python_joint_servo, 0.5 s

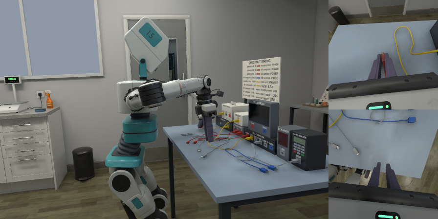R joints 120 73 -109 123 -82 89 37, 387 -316 144, 11 2 -99, 21 -98 1, 18. L joints 98 36 -123 85 81 -104 -24, 456 409 34, -23 67 -71, 95 33 0, 12. Torso joints 324. Base. Camera 191 -1325 444, -1 99 -15, 100 0 -5
right.servo_j([2.101, 1.278, -1.907, 2.148, -1.424, 1.549, 0.642])
right.gripper.move(0.018)
left.servo_j([1.703, 0.633, -2.139, 1.478, 1.407, -1.808, -0.422])
left.gripper.move(0.012)
torso.move(0.324)
base.move(0.000, 0.000, 0.000)

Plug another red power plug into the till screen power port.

right.servo_j([2.104, 1.278, -1.906, 2.146, -1.421, 1.551, 0.641])
left.servo_j([1.868, 0.560, -2.088, 1.695, 1.374, -1.863, -0.572])
left.gripper.move(0.000)
torso.move(0.323)
